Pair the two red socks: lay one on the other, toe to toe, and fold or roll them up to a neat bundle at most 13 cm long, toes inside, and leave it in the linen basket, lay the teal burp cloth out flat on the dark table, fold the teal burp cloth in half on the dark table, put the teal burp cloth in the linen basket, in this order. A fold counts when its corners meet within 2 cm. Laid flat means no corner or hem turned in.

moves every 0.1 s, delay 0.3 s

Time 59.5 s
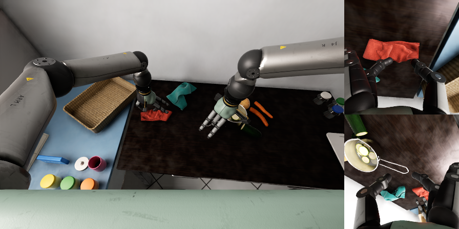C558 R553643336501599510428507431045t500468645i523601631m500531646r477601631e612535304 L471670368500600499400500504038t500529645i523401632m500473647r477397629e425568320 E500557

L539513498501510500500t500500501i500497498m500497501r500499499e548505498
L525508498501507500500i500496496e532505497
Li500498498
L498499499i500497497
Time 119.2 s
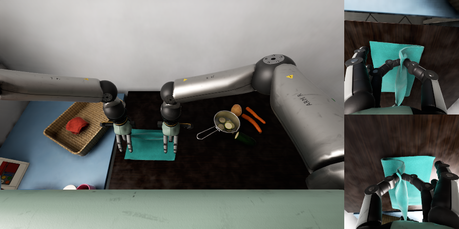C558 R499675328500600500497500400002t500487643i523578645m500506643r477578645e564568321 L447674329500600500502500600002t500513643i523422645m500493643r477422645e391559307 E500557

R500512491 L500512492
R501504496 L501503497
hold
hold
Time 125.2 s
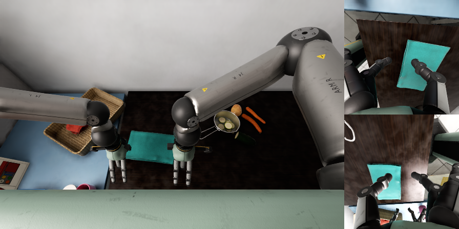C558 R513653297499600501495501400042t500469645i523603629m500529647r477600631e574550323 L448667302500600500500500600045t500532645i523397629m500469647r477397629e383561301 E500557

R548490512502511500500e556488471 L516500505500493500500
R548489513502511500500e556491465 L517500506500493500500
R548489513501512500500e554495460 L517500506500492500500
R548489513502512500500e549494457 L517500506501492500500
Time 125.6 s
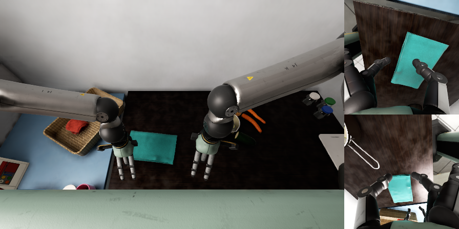C558 R533646302499600504477504403042t500469645i523603629m500529647r477600631e598544314 L454666304500600500489500599049t500534645i523397629m500467647r477397629e389562305 E500557

R548490513502512500500e543496455 L517502506500493500500
R548490513502512500500e539498453 L517502506500493500500
R545490512502511500500 L517502506500492500500
R535492510502509500500 L522504509500489500500
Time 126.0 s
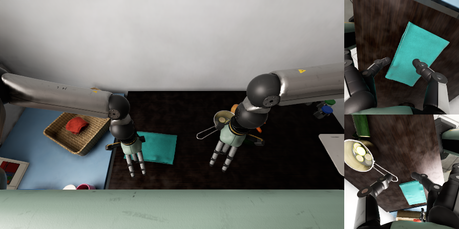C558 R554641308499600507460506408042t500469645i523603629m500529647r477600631e621541297 L461667307500600500477500597049t500534645i523397629m500467646r477397629e395563310 E500557

R521495506501506500500 L528506511501487500500
R509497502 L534508514501485500500
L538511515500483499500e538512511
L538512515500482499500e538511509
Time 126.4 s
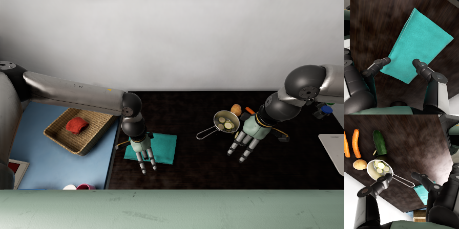C558 R573638314499600509446507416042t500469645i523603629m500529647r477600631e635541278 L470668311500600499464500593049t500534645i523397629m500467646r477397629e404566314 E500557

L536511514501481500500
L522506508501476500500
L507501502501470499500
R498499499 L499499499500467499500e500497501
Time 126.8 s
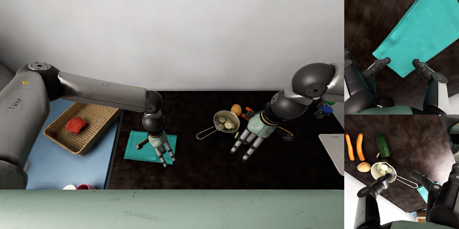C558 R576637314499600509444508418042t500469645i523603629m500529647r477600631e636542275 L486673317500600499442500582049t500534645i523397629m500467646r477397629e420570319 E500557

L498499499500467499500
L499499499501468500500
L499500498500470500500e499506498
L499499499500481500500
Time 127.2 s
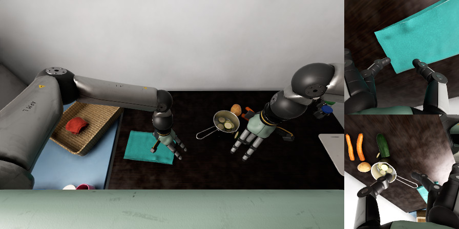C558 R575637314500600510444508418042t500469645i523603629m500529647r477600631e636541276 L492675320500600500413500550049t500534645i523397629m500467646r477397629e425573319 E500557

hold
L499500499500499500500
hold
hold
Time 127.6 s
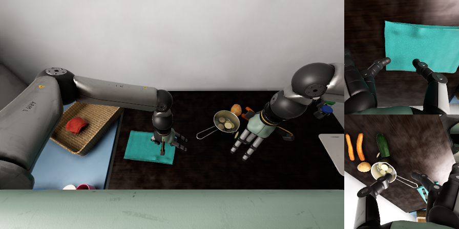C558 R575637314499600510444508418042t500469645i523603629m500529647r477600631e636541275 L492674320500600500401500512049t500534645i523397629m500467646r477397629e425574319 E500557

hold
R498499499 L498499499
hold
hold
hold
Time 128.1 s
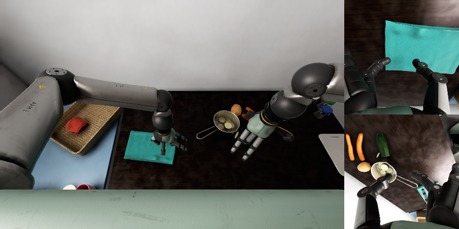C558 R575637314500600510444508418042t500469645i523603629m500529647r477600631e636541275 L492675320500600500401500511049t500534645i523397629m500467646r477397629e425575319 E500557

L503512495
L507524491
R499499499 L507527491501501500500
L504523494
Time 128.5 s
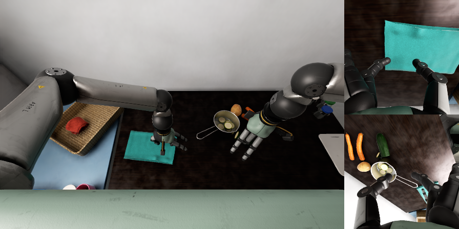C558 R575637314500600510444508418042t500469645i523603629m500529647r477600631e636541276 L492675320500600500401500511049t500534645i523397629m500467646r477397629e425575319 E500557

L501518496
L500514498500500499500
L499508498
Lt500499500m500498501
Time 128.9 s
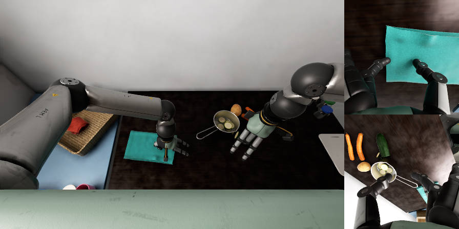C558 R575637314499600510444508418042t500469645i523603629m500529647r477600631e636541276 L494686317499600500401499511049t500534645i523397629m500467646r477397629e428581317 E500557

hold
Lm500497502
Lt500498500m500500501
L498504499t500499500
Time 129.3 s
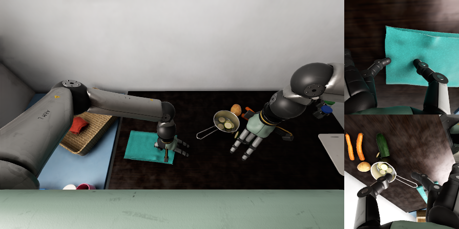C558 R575637315500600510444508418042t500469645i523603629m500529647r477600631e636541277 L495688317500600501401500511049t500536645i523397629m500468646r477397629e429583317 E500557

L498502499t500492499i500503503m500510499r500502502
L498502498t500484497i500505504m500522495r500506505
L498502498t500475493i500506505m500533488
Lt500477493i500506505m500528489r500506505
Lt500485497i500506505m500513497r500506505
Lt500493500i500507505m500502502r500507505
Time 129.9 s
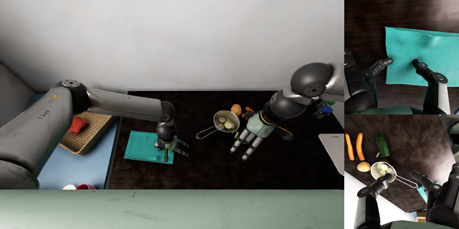C558 R575637315500600510444508418042t500469645i523603629m500529647r477600631e636541276 L495687317500600500401500511036t500531644i523399631m500477644r477399631e429583317 E500557

Lt500495501m500500503
Lt500498501i500500499m500497503r500500499
Lt500502501i500492494m500491504r500492494
Lt500505501i500489492m500487504r500488491
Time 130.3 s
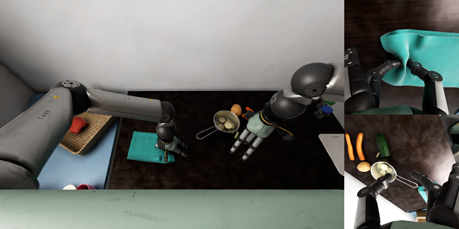C558 R575637314500600510444508418042t500469645i523603629m500529647r477600631e636541276 L494688317500600500401500511007t500518642i523407637m500493640r477407637e429583317 E500557

Lt500506502m500488504
Lt500506502i500495496m500490503r500495496
Lt500503502m500496502
Lt500500501i500500499m500502500
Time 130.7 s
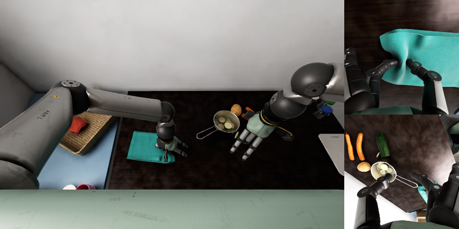C558 R575637315500600510444508418042t500469645i523603629m500529647r477600631e636541276 L495687317500600500401500512016t500519643i523402633m500485644r477402633e429583317 E500557

Lt500496499i500502502m500508498r500502502
Lt500493498i500506505m500513496r500506505
Lt500491497i500506505m500514495r500508506
Lt500487495i500506505m500518492r500507505
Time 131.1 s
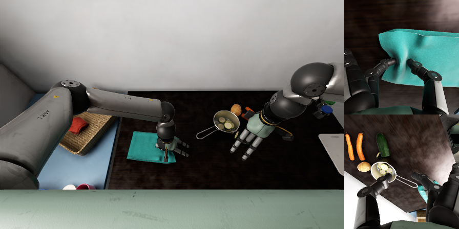C558 R575637315500600510444508418042t500469645i523603629m500529647r477600631e636541276 L495687317500600500401500512021t500520644i523398630m500481646r477398630e428583317 E500557

Lt500485495i500506505m500519492r500506505
Lt500482493i500507505m500523488r500507504
Lt500482492m500524487r500507504
Lt500481492m500524487r500506504
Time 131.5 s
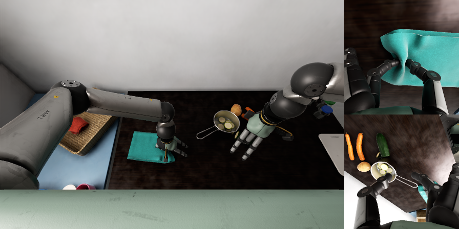C558 R575637315500600510444508418042t500469645i523603629m500529647r477600631e636541276 L494687317500600500401500511008t500516643i523404635m500491643r477406636e429583317 E500557

Li500504502r500507504
Li500504503r500507504
Li500505503m500525487r500504502
Lt500481491i500503502r500503501
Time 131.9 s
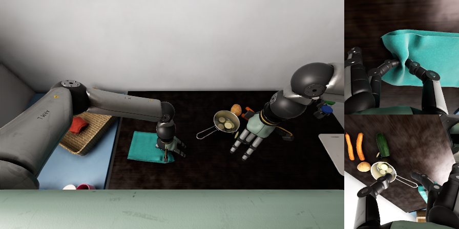C558 R575637315500600510444508418042t500469645i523603629m500529647r477600631e636541276 L494687317500600500401500511006t500515643i523411640m500492643r477413640e429583317 E500557

Li500500499m500525486
Li500500499r500503501
L499499499i500501500
L496492499i500505502
